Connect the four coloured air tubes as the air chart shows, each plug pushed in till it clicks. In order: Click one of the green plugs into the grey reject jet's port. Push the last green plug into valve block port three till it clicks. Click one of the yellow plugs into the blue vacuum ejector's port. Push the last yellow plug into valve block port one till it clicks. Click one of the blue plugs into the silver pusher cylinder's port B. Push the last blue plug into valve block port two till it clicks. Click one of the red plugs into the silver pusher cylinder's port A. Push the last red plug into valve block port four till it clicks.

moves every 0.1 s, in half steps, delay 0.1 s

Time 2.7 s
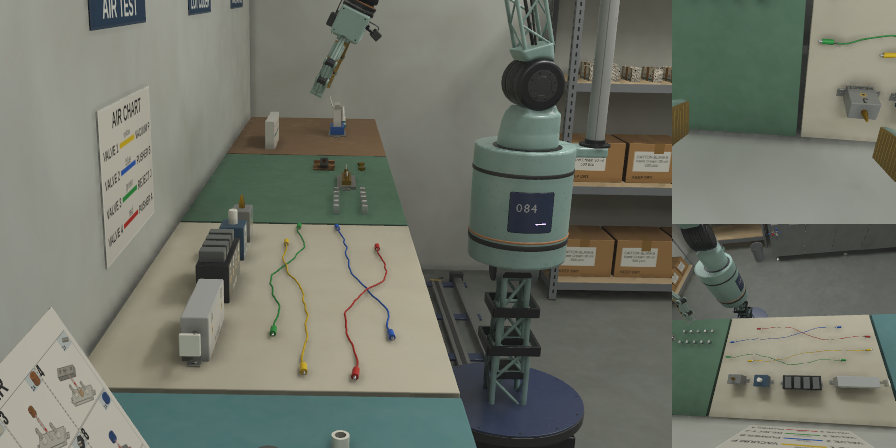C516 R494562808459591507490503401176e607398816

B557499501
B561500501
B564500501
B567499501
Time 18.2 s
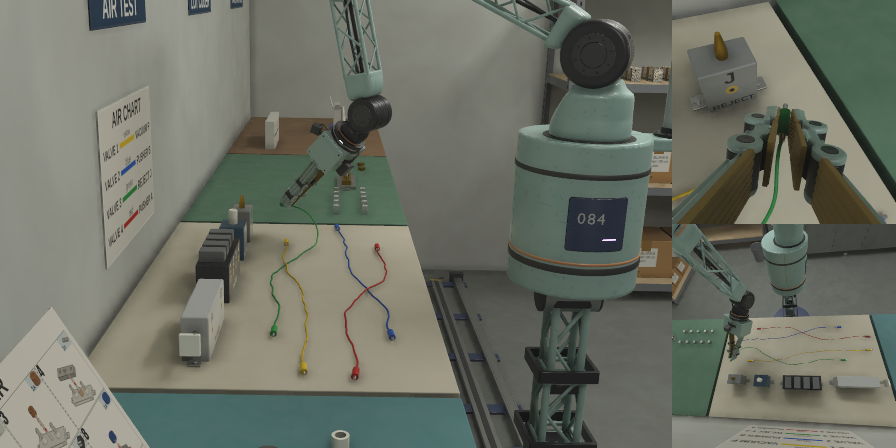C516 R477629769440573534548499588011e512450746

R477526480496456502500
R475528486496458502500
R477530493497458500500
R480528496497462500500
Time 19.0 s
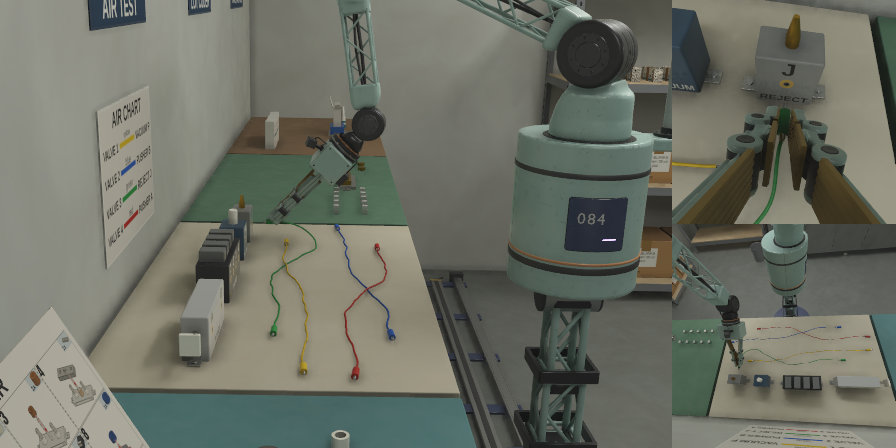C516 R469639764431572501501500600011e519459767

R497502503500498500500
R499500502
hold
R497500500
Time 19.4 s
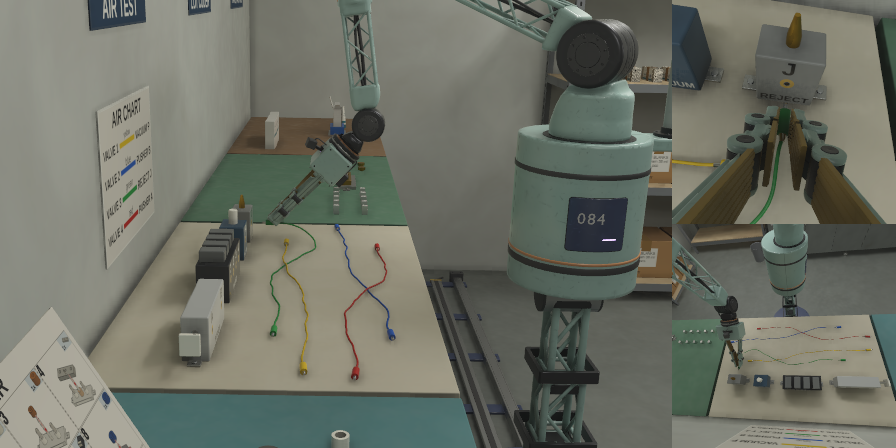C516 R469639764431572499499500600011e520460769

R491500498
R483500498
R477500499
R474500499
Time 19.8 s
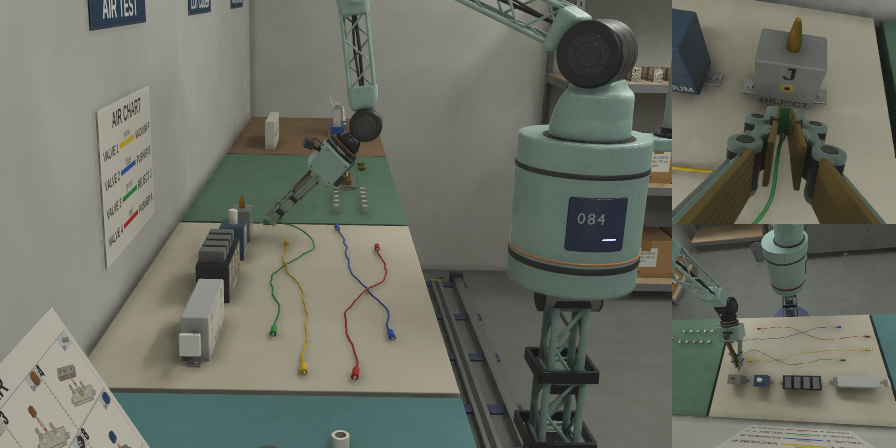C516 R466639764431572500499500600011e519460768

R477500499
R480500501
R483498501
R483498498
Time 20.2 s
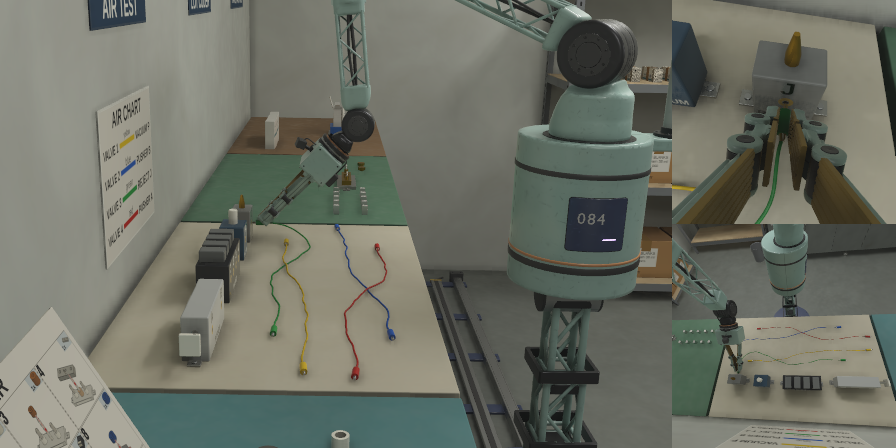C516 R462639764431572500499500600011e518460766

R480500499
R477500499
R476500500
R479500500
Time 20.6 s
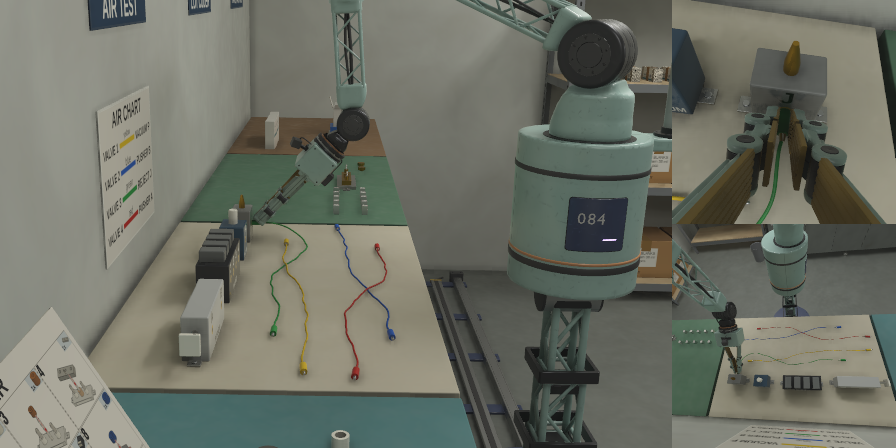C516 R459639764432574500500500600011e517459764

hold
hold
R489500501
R496498502
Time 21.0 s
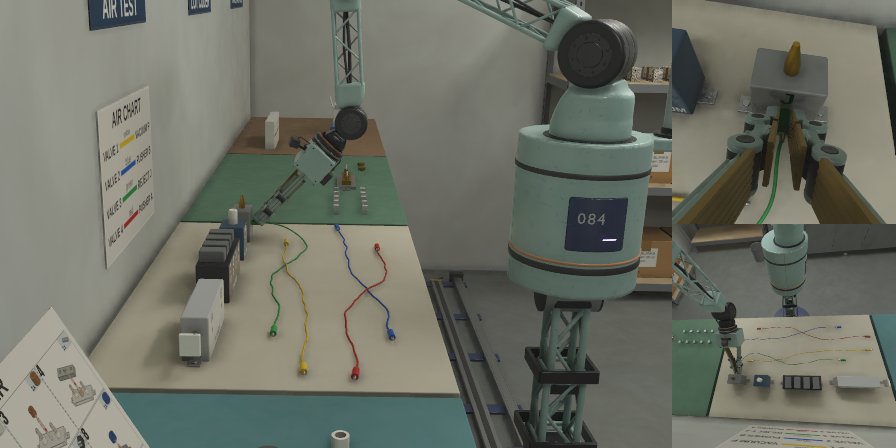C516 R459639764433574500500500600011e517459763

R500498500
R503498500
R503498500
hold
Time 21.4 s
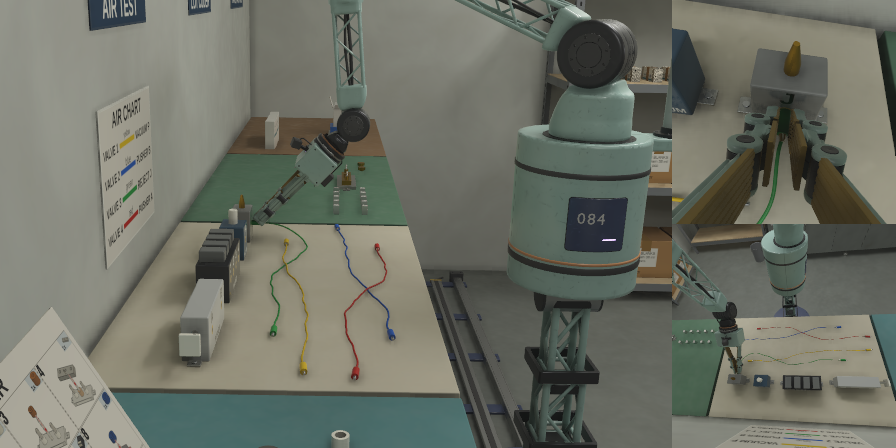C516 R459639764431572500500500600011e517460764

hold
R500500500
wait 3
R500500500500500500522
hold
hold
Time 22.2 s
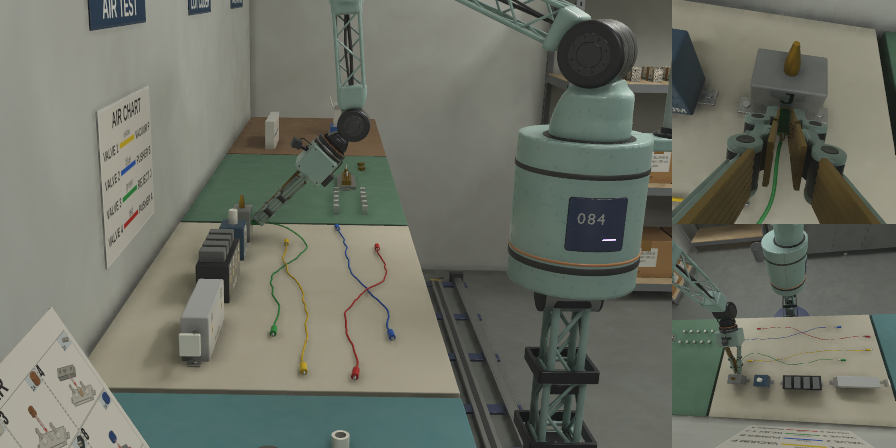C516 R459639764431572500499500600011e517460764

hold
hold
hold
R503494500500498500500
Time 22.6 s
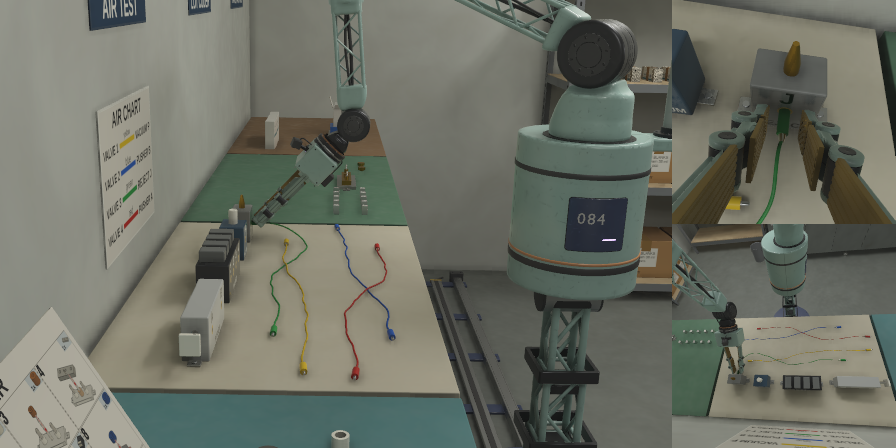C516 R459639764431572500499500600033e517460765

R511480499500494500500
R519464487500488500500
R527452460500478500500
R529452427500472500500
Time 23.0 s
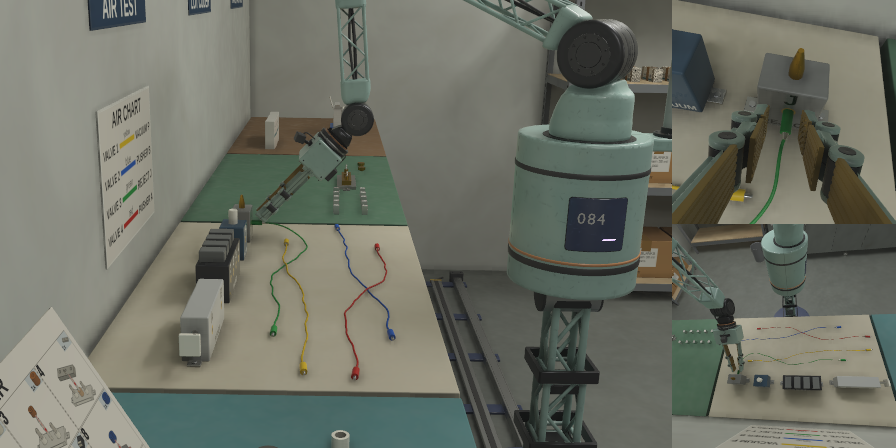C516 R462634762431572496494499600033e519456765

R527462405498466499500
R522474389498464499500
R519484384497464500500
R517488383497464500500
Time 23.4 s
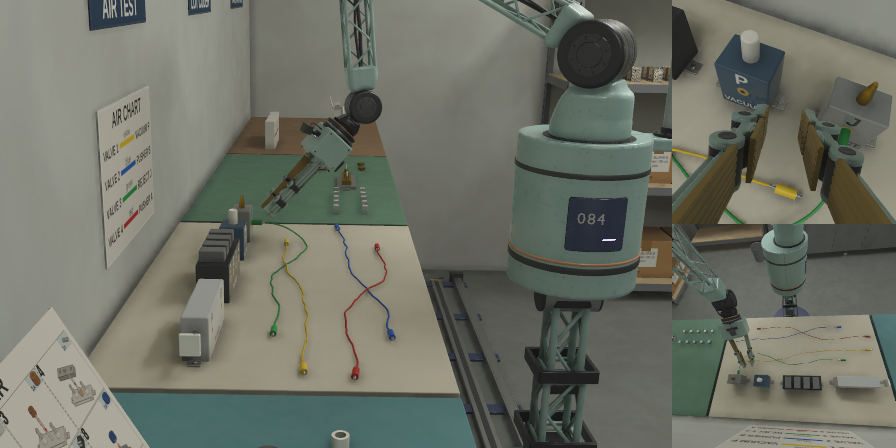C516 R467627742434573482472498596033e521448760

R516492381497464500500
R513496381497464500500
R513498381496464499500
R513500381496462499500
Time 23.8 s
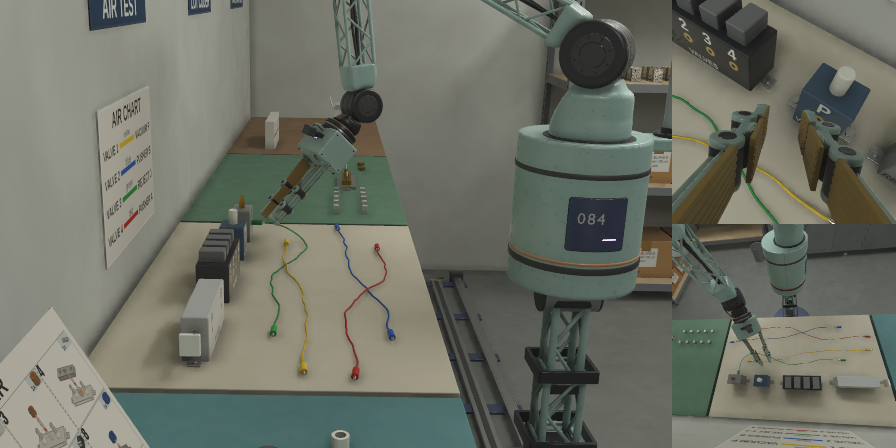C516 R470626718440573467450498587033e517446750

R513500381497462500500
R512502380498464499500
R512504380498464499500
R512504380498464499500
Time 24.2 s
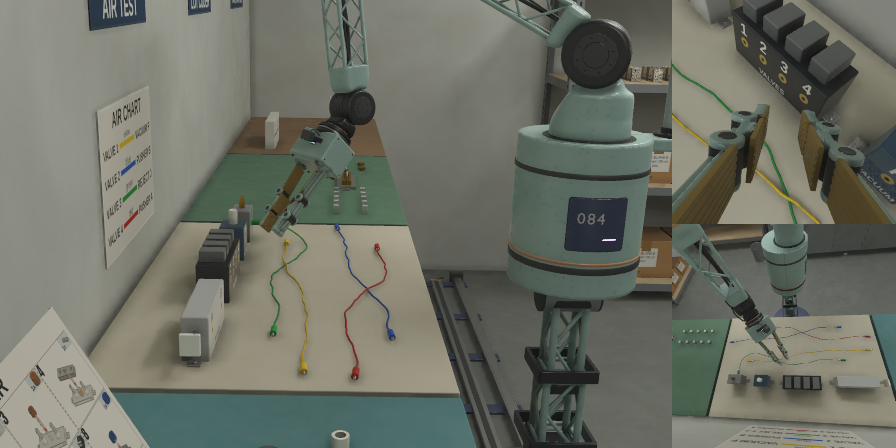C516 R473626694451574454431499572033e512445737

R510506382496464499500
R509506383496464499500
R510510382497464500500
R509510383498466499500
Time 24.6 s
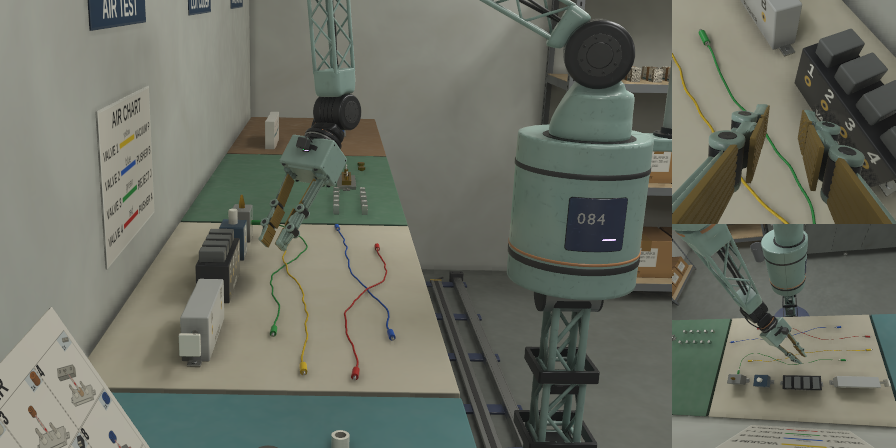C516 R475627671464574443415499553033e507446721

R510512382498466499500
R508512385497466500500
R508516385499466502500
R508518385499466502500
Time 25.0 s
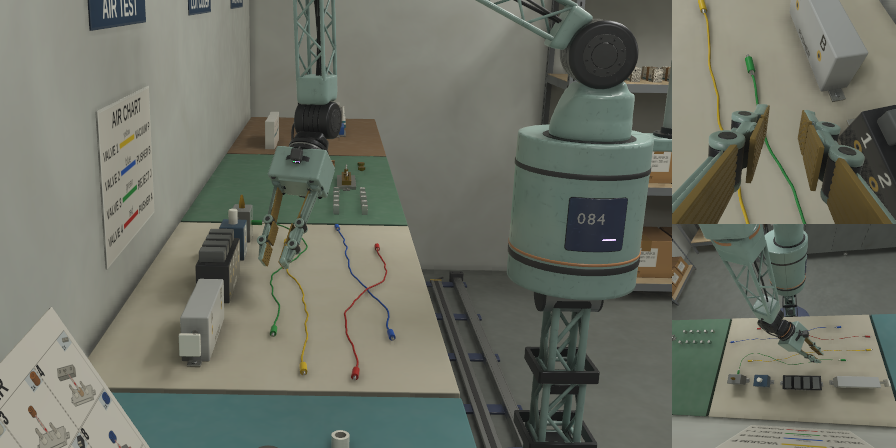C516 R477629647479574436405500532033e502449702

R508522385498466499500
R507528392498468499500
R505534412499472502500
R504534435499478502500
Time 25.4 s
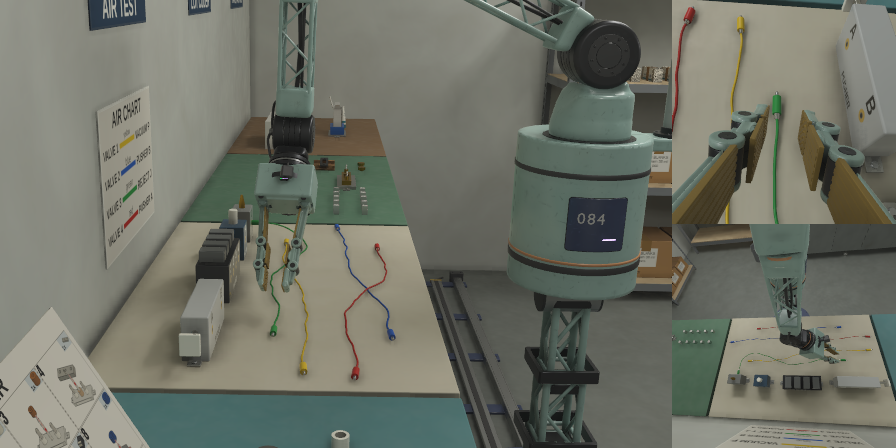C516 R478634624495574433400501508033e499454683

R502530462497486500500
R500520482497492500500
R501510496
hold
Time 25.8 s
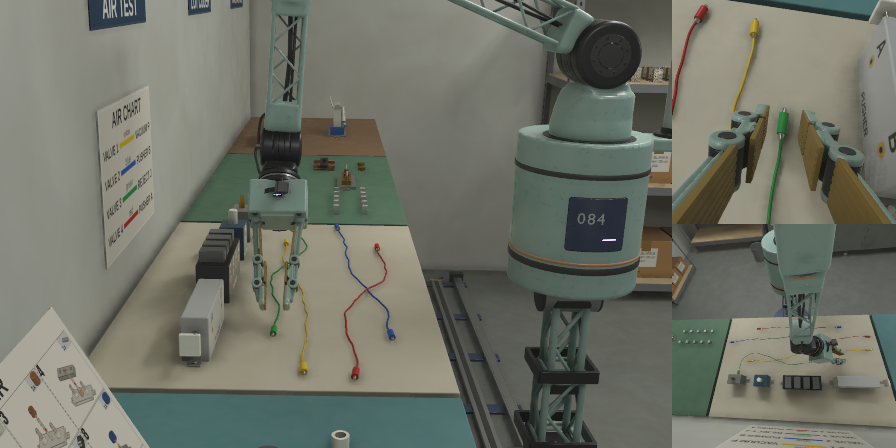C516 R479640616502574432400501498033e496461675

hold
R500506494500502500495
R499514489
R500524484
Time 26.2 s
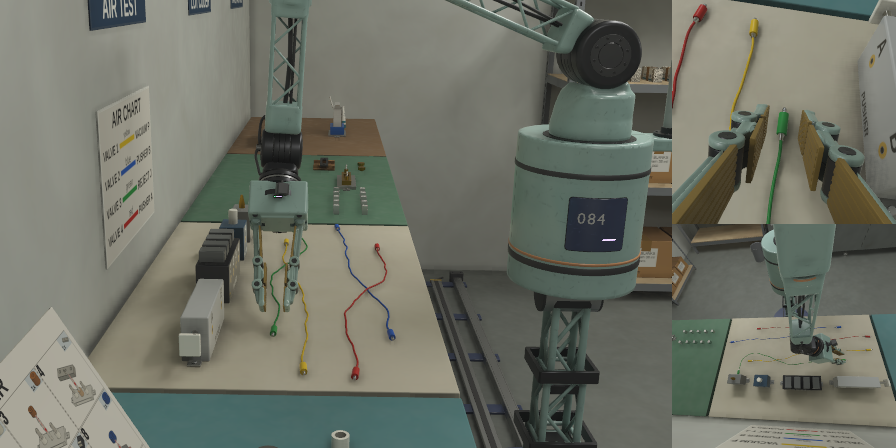C516 R479641616501573432400500499033e496461675

R499530486
R501532490
R501530493
R500520497
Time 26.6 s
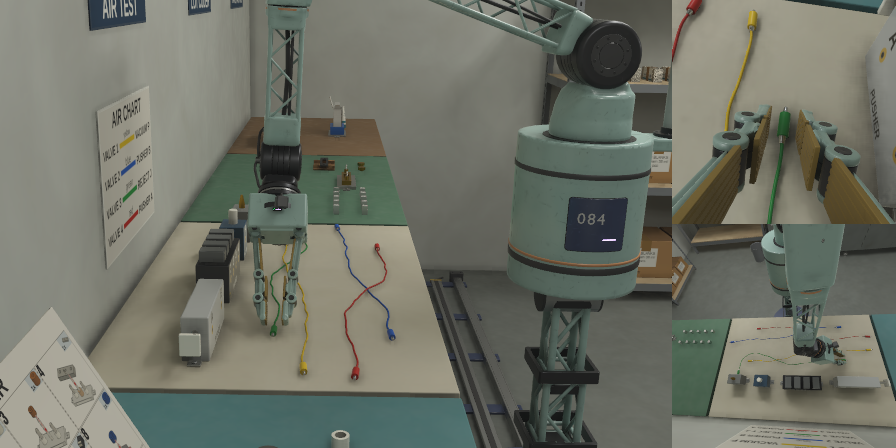C516 R479647613501573432400501499028e494467672

R498512499500500503500
hold
hold
hold
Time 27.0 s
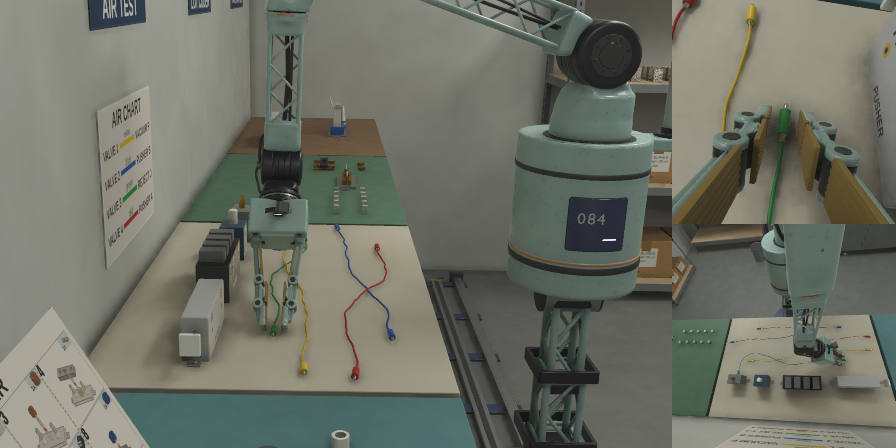C516 R479649613500573432400500499028e493470672

R500502500500500500471
hold
hold
hold
hold
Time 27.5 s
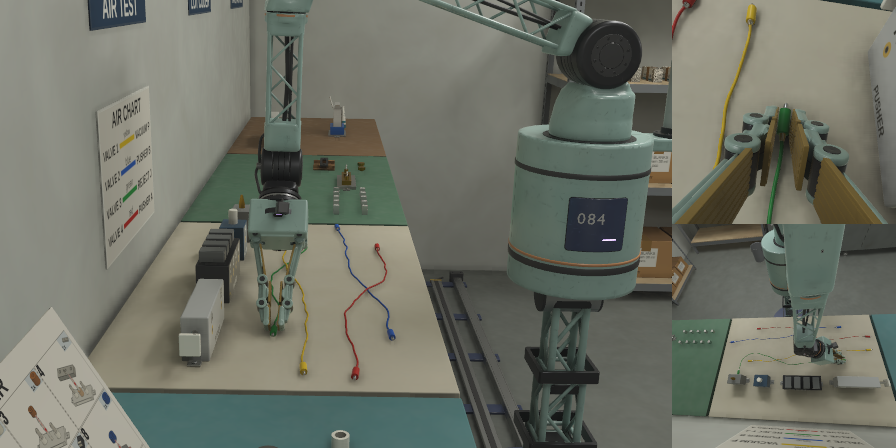C516 R479649613501573432400500499012e493470672

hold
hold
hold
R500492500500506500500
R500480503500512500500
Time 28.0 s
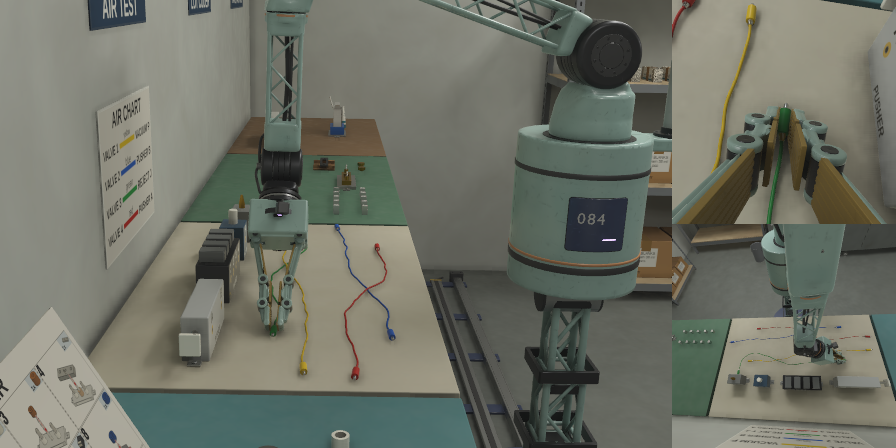C516 R479649613500573432400500499011e493470672

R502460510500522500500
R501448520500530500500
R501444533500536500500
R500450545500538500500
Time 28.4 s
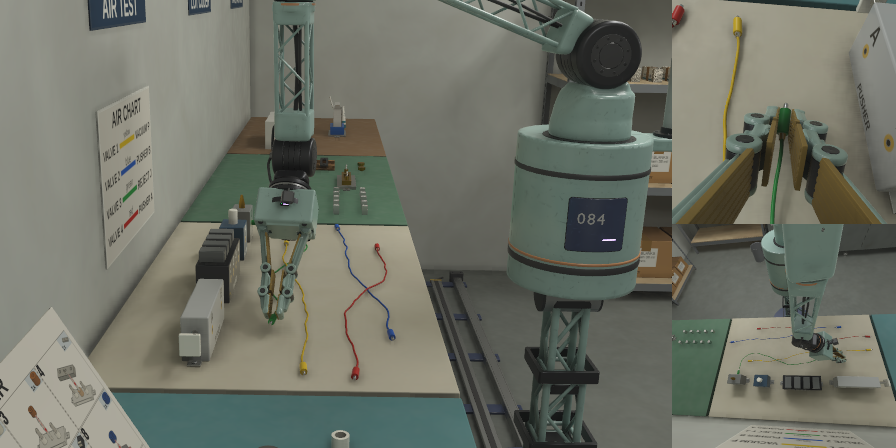C516 R479642615490573433401499514013e496462673

R498458554498538499500
R498466560498538499500
R499476562501538498500
R498480567500538500500
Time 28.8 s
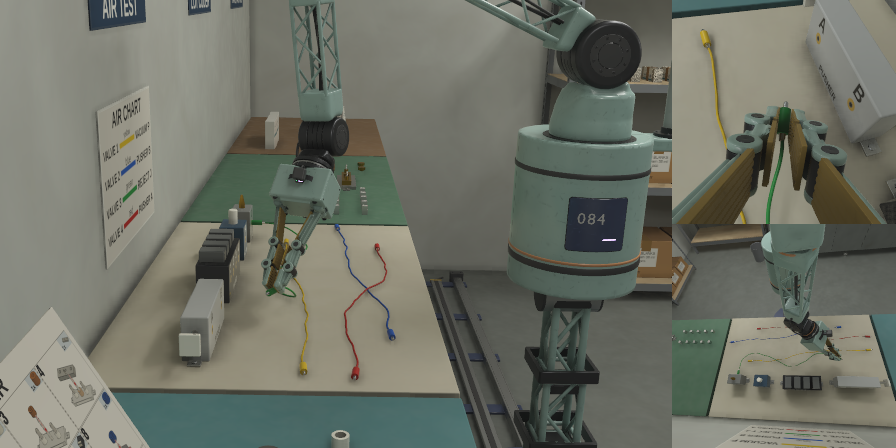C516 R479633625472573438408500540011e500453678

R499484568500538500500
R499490568500540500500
R498494567503540500500
R496496568503540500500
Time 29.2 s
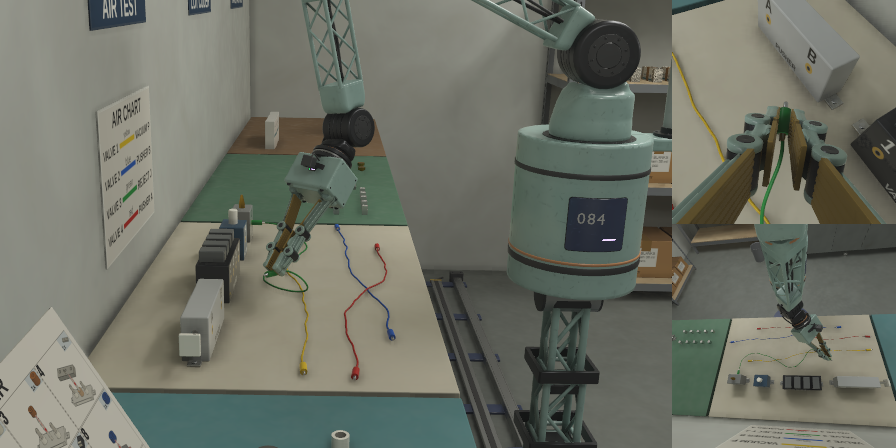C516 R478629640457573447423501564011e501450684

R496500568503540500500
R495502567502540501500
R493506566502540501500
R492510567502542501500
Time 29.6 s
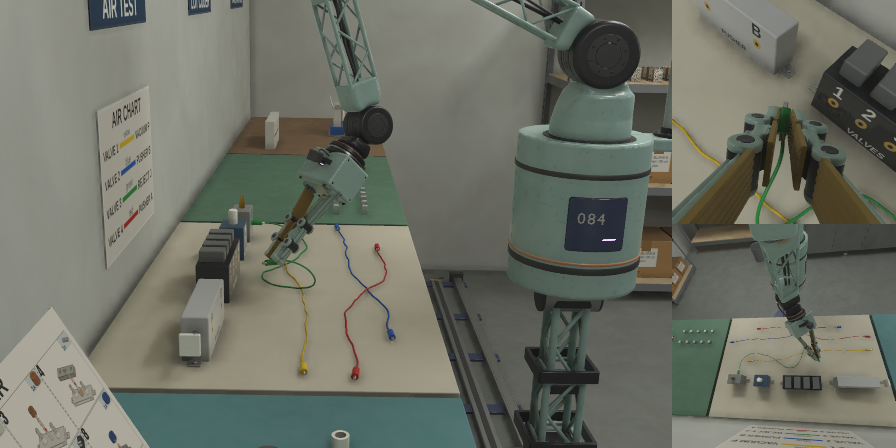C516 R478628654444573461443501582011e500451687

R489514567503542500500
R486518565503542500500
R483524559503542500500
R480530554503540500500
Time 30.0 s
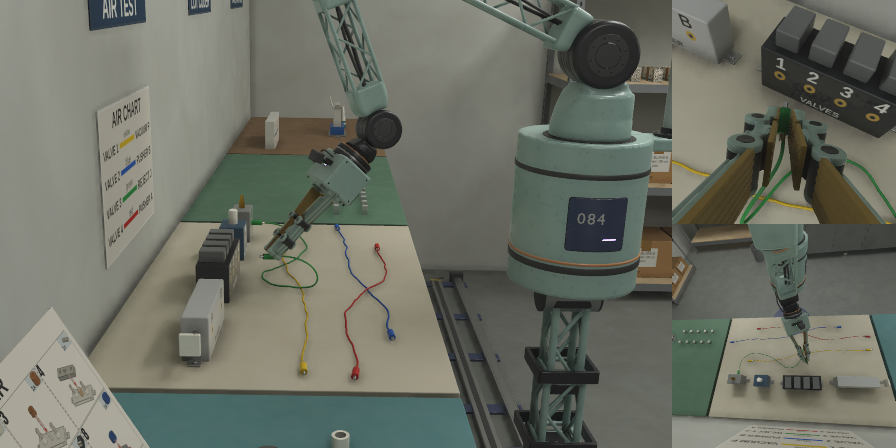C516 R476631668436573477468501595011e498455687

R476534540504536501500
R475532526504532501500
R480526511504524501500
R486520501503516500500
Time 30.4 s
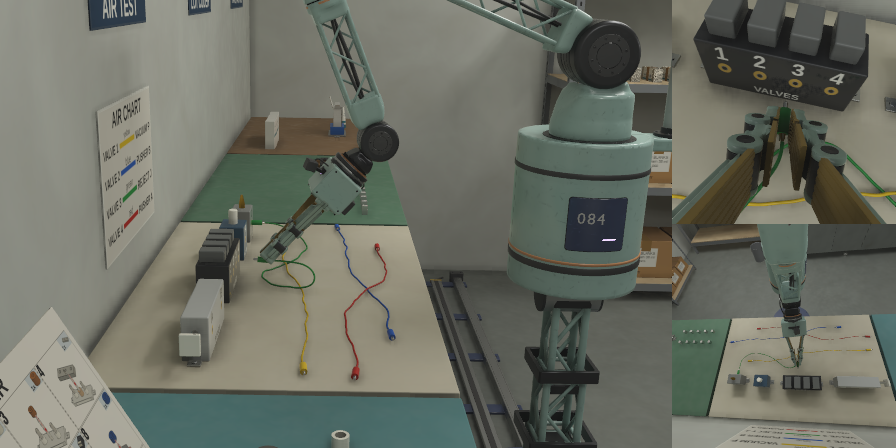C516 R472637677432573494492501600011e495462681

hold
R495504496
hold
hold
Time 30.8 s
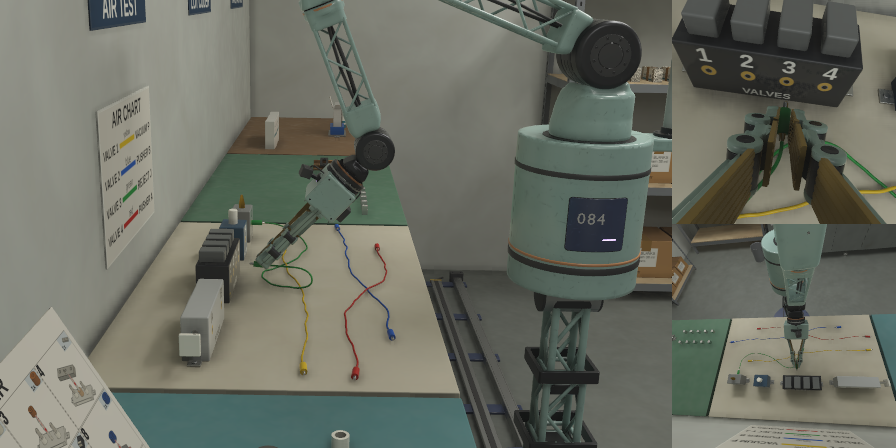C516 R470639678432573500499499600011e495464675

hold
hold
R491502498
R484504497
R476504497
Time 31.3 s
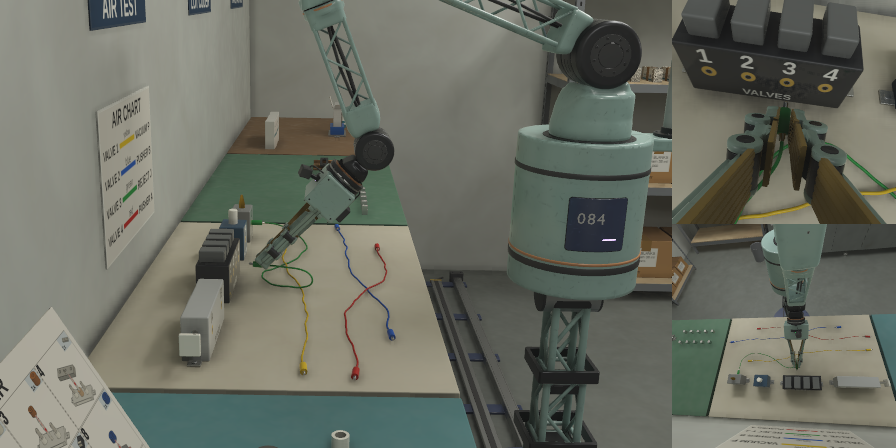C516 R469639677432573499499500600011e495464675

R474502499
R474500499
R480498499
R484496500
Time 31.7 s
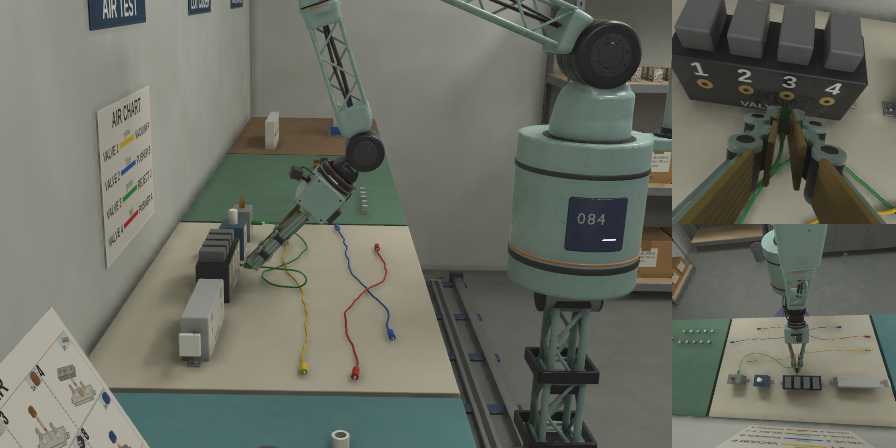C516 R464640677432573499499500600011e495463675

R483496501
R479496500
R476496500
R473496500
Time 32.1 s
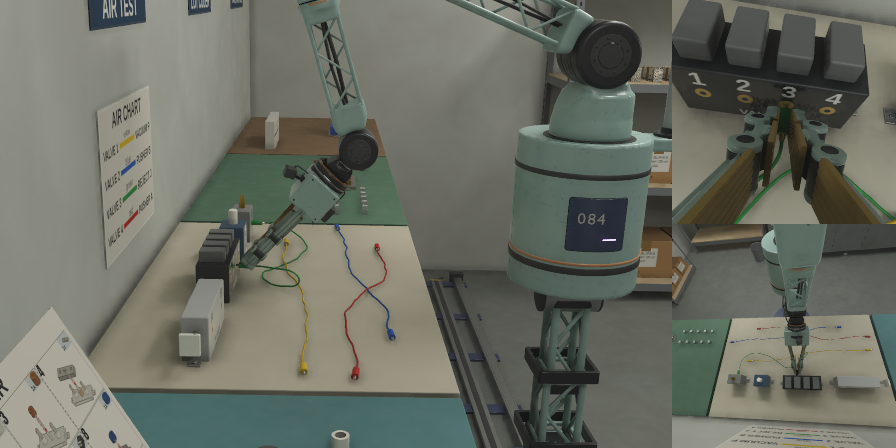C516 R461640677433574499498500600011e496461676

R473498500
hold
hold
R489498501
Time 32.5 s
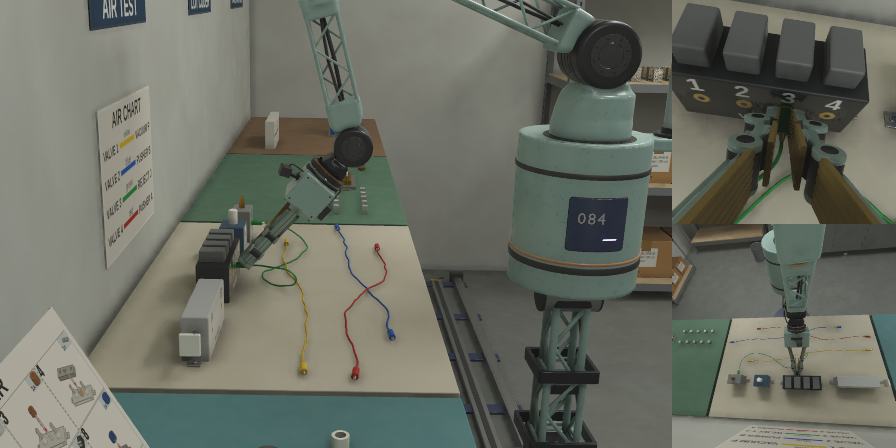C516 R460639677434575499498500600011e497459676

R496498502
R502500501
R504500501
hold
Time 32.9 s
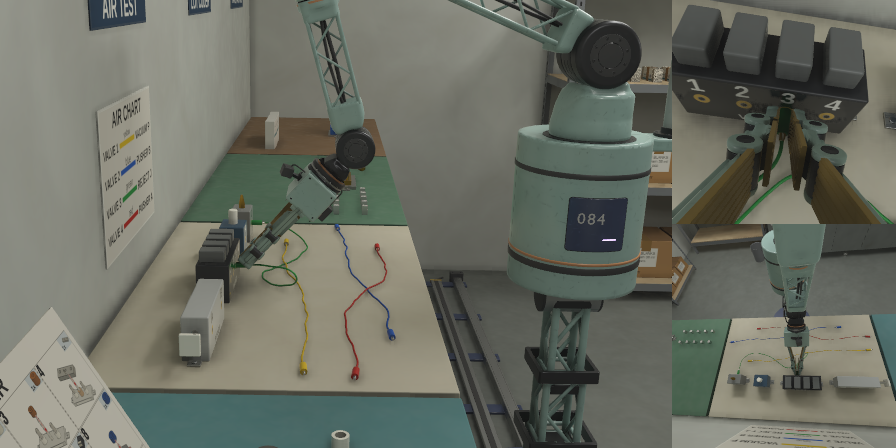C516 R460639677432574499498500600011e496461676

R504498501
hold
hold
R500500500
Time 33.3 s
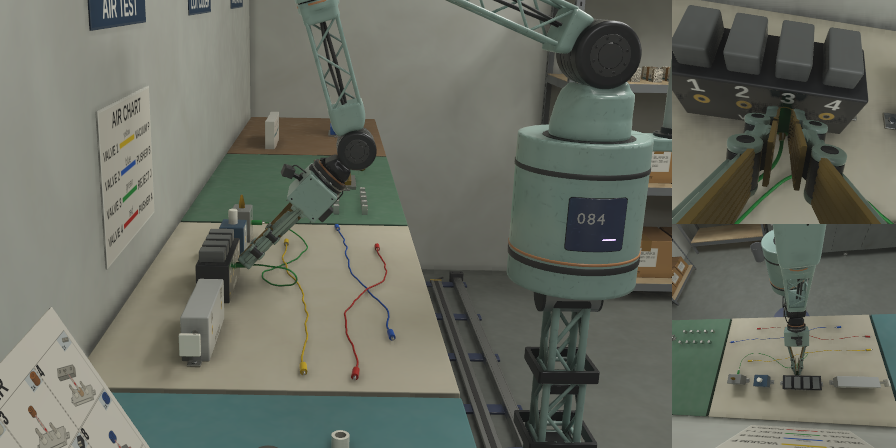C516 R460639677432573499498500600011e496461676

hold
hold
hold
R500500500500500500522
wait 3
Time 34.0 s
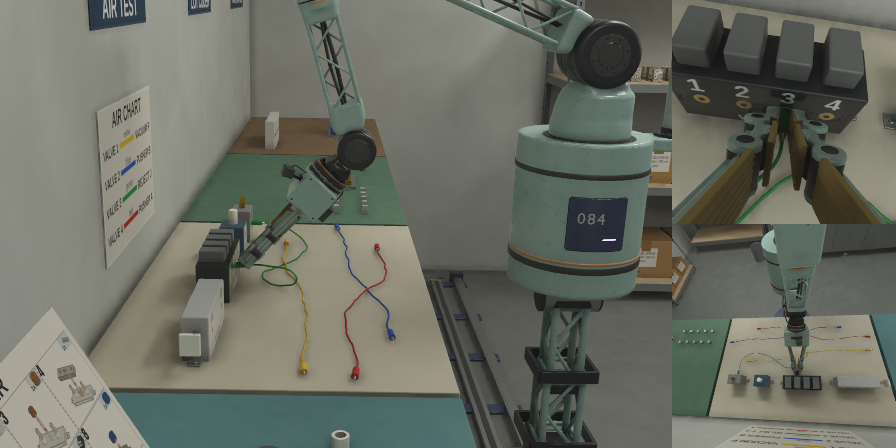C516 R460639677432573499499500600015e496461676

hold
hold
R503496500500502500500
R508488499500506500500
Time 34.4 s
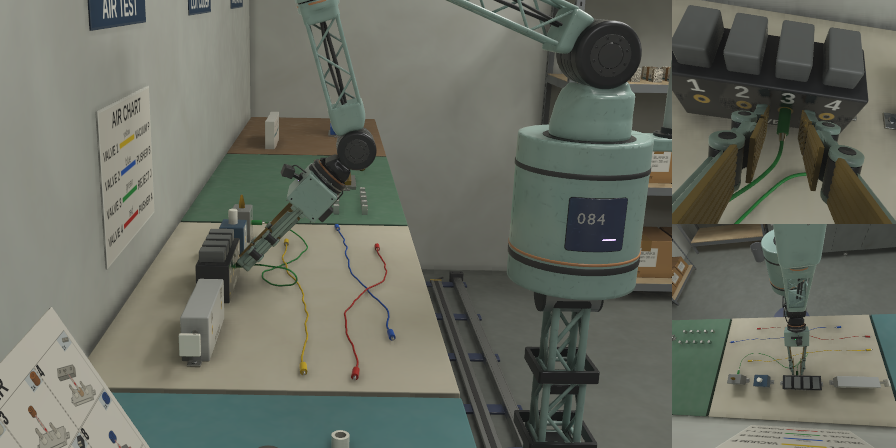C516 R460639677432573499499500600033e496461676

R516474503500514500500
R521460510500526500500
R524454521500534500500
R525456538502538501500
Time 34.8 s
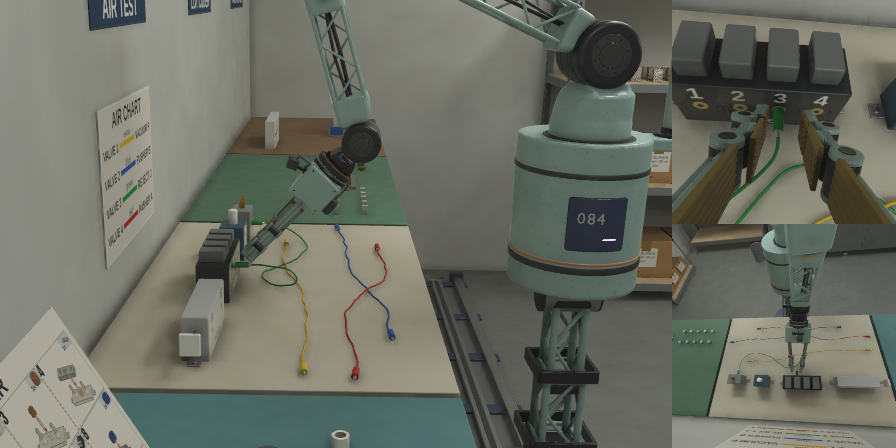C516 R463633678432573507511501599033e499456671

R525466554503540500500
R521476564503542500500
R522484567501542498500
R516490570503542500500
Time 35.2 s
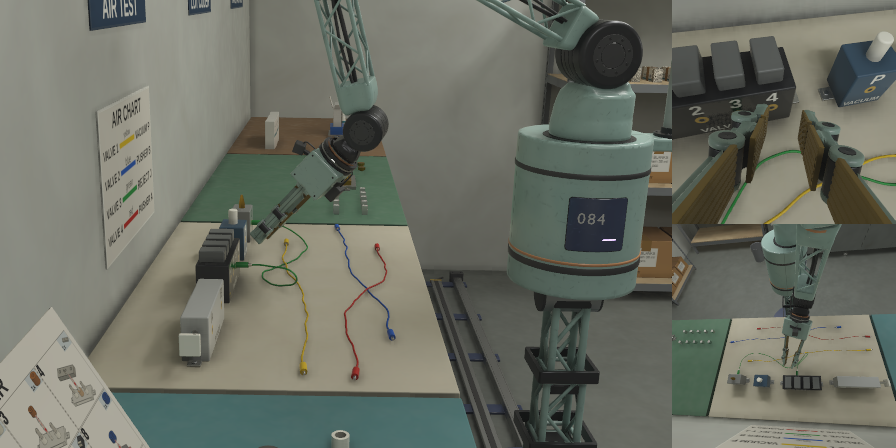C516 R468627689436573524537501593033e503448666

R515494571504542498500
R513498570504542498500
R512500571501542498500
R512504571501542498500
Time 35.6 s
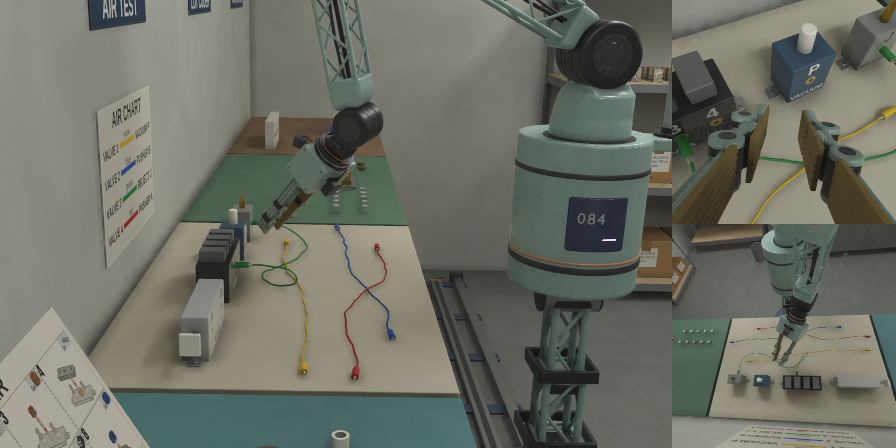C516 R471625703446574540561501579033e505446667

R511504570501542498500
R509506572504542498500
R508510573504542498500
R509514572501542498500
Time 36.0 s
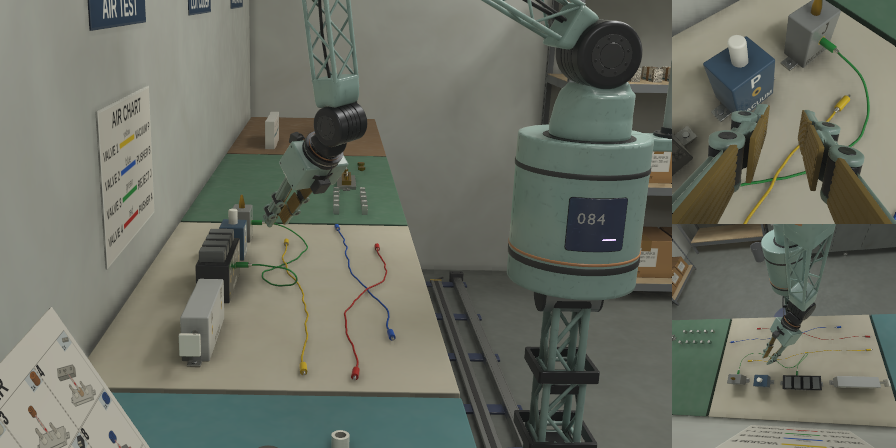C516 R473626718460574554581501559033e504446671

R508516570501540498500
R508518570501540498500
R505522568502540501500
R504528565502540501500
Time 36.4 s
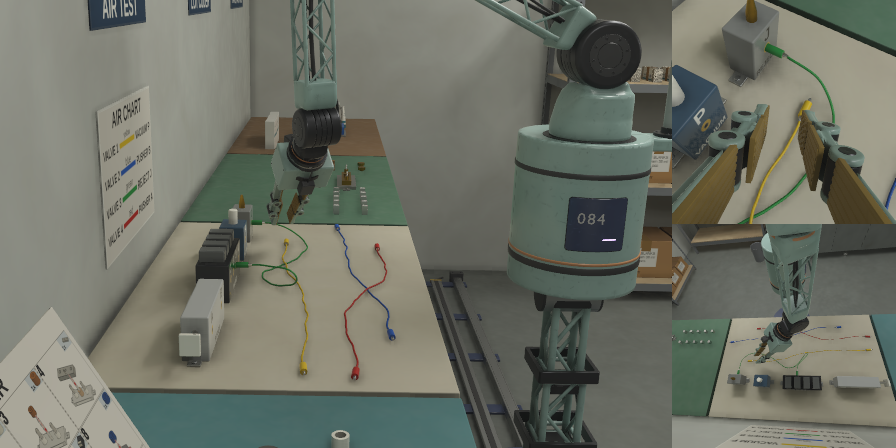C516 R475630732477574563594500534033e502449679

R505532558501538498500
R503538545501532498500
R501534530500524500500
R501528514502516501500
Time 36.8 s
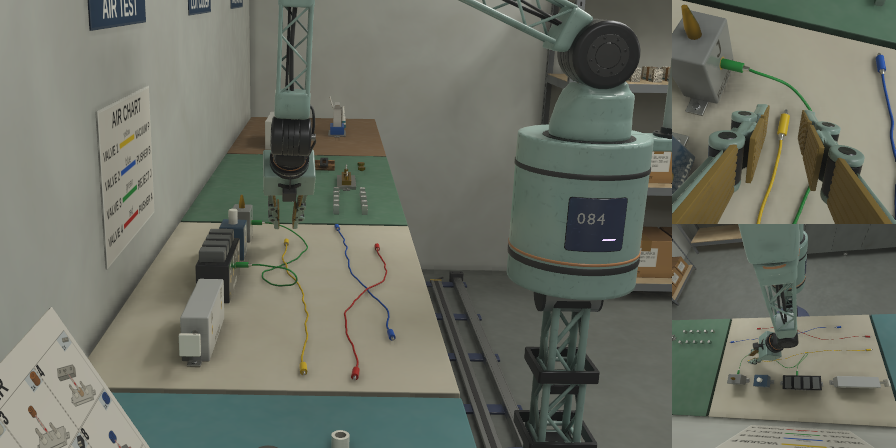C516 R476637743494574567600500509033e498456686

R499516504502510501500
hold
hold
hold
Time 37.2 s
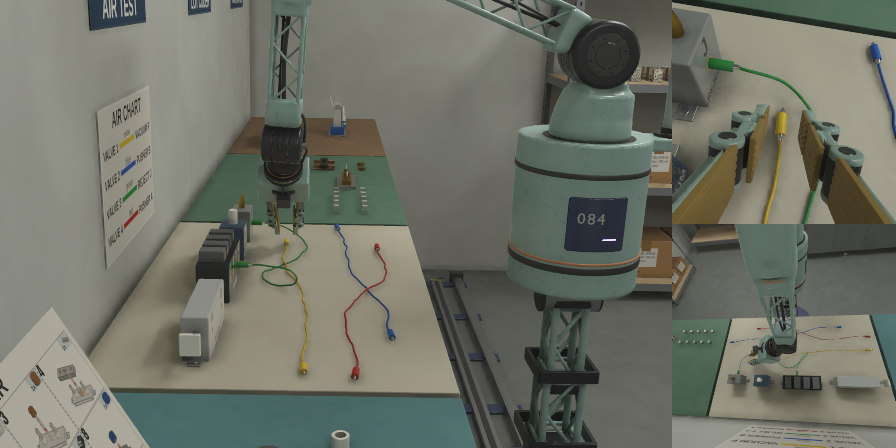C516 R476640744498574568600500503033e496461687

hold
R500508506500500500494
R499514510
R498524514
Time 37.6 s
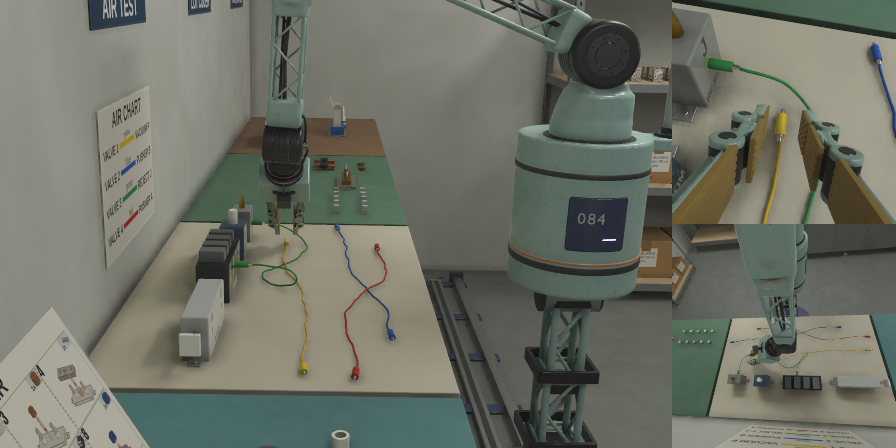C516 R476641745498574568600500503033e495461688

R498530514
R499532510499498502500
R499530507
R500520503
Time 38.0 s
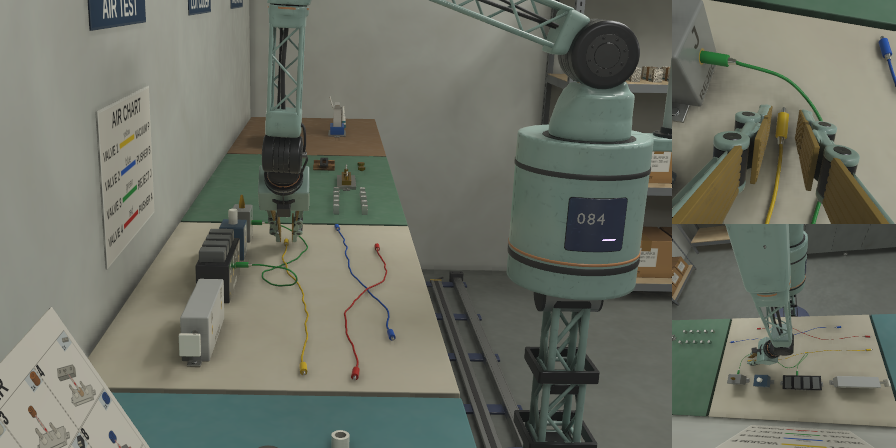C516 R475647748498574567600500503027e493467690

R500514500
hold
R500502500500500500490
R500502500500500500473
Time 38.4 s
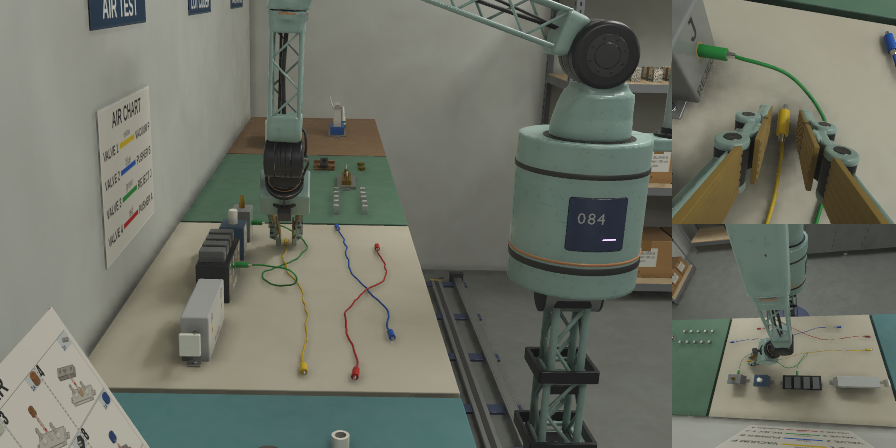C516 R475649748497574567600500504027e492469691

hold
hold
hold
hold
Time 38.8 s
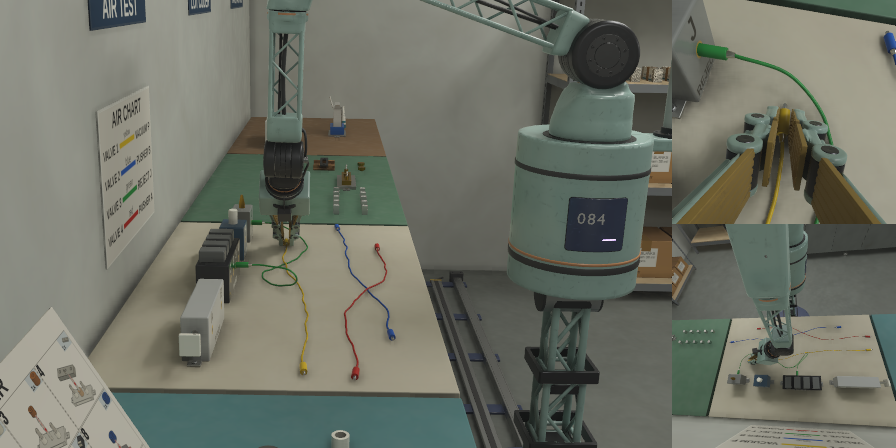C516 R475649748497574568600500504011e492469691

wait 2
R500496500500494500500
R500490500500488500500
R500478500500478500500
R501468498500470500500
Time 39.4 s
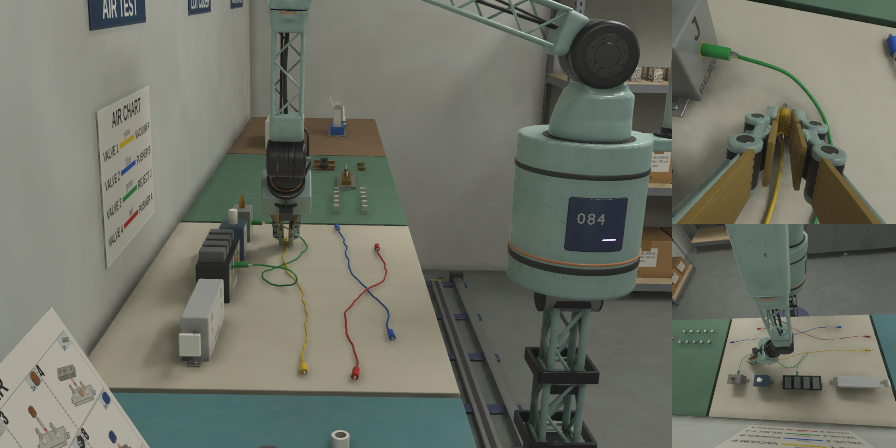C516 R475648748495574567600500508011e493468691

R503462497500464500500
R504460495500464500500
R501464493500464500500
R501464490500462500500
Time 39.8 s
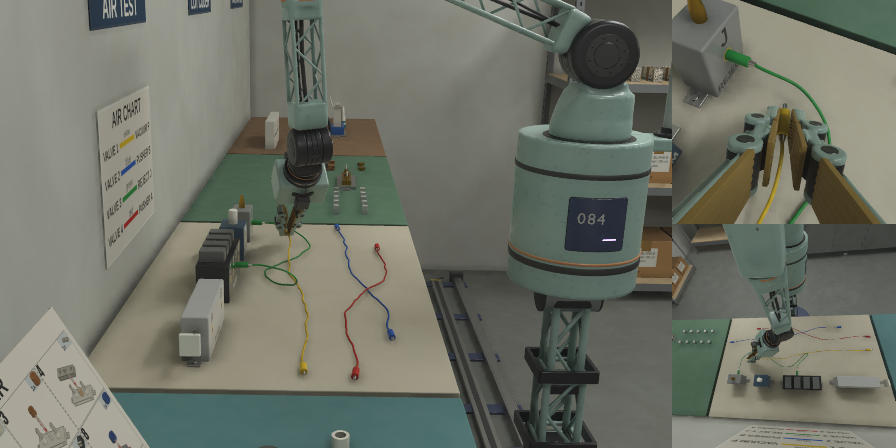C516 R476641747479574564595500531011e496460693

R500466484500462500500
R500466482500462500500
R501470477500462500500
R501474474500462500500
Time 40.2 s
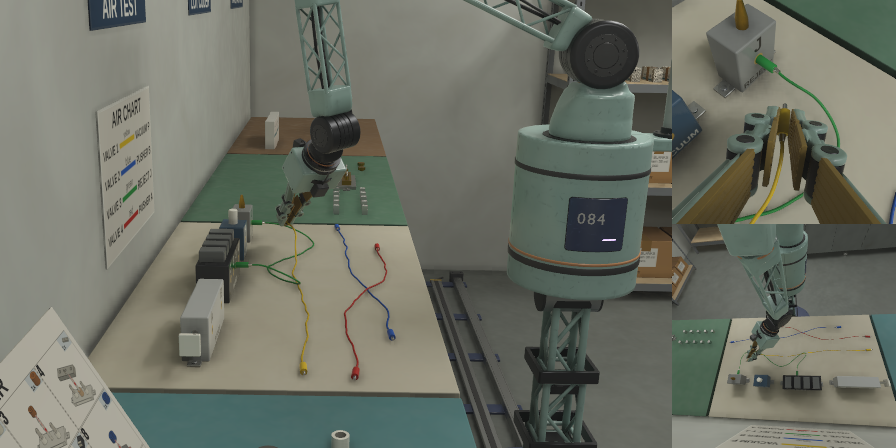C516 R476633744462574556583500556011e499453697

R499480470499462502500
R499486467499462502500
R499494467499462502500
R498500466499460502500
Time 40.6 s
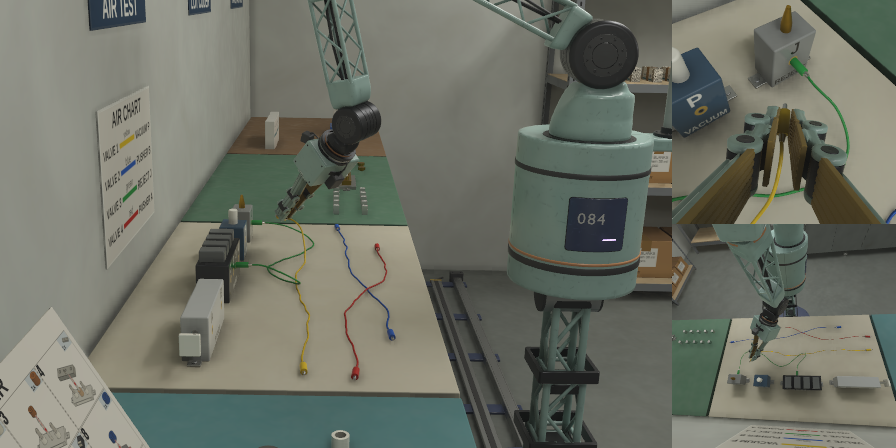C516 R476629738449574545566500575011e501450702

R493508465499460502500
R491516468497460500500
R487522473497460500500
R484526478497460500500
